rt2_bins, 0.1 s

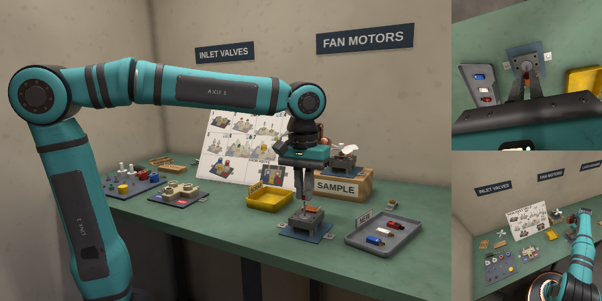R 389 -321 99, 0 0 -100, -10 99 0, 12. Camera -300 -704 411, 72 65 -24, 66 -75 -7

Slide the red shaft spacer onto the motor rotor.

0 128 128 126 128 128 128 254
